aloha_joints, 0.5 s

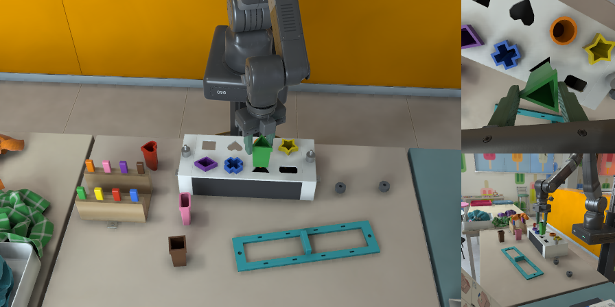R joints -17 33 96 0 52 -16, 500 67 171, 0 0 -100, -54 84 0, 47. Torso joints 488. Base. Camera 1396 104 1125, -67 -8 -74, -11 99 0
[-0.297, 0.568, 1.674, -0.002, 0.902, -0.273, 0.42, 0.488, 0.000, 0.000, 0.000]

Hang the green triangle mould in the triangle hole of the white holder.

[-0.300, 0.572, 1.681, 0.004, 0.892, -0.280, 0.40, 0.488, 0.000, 0.000, 0.000]
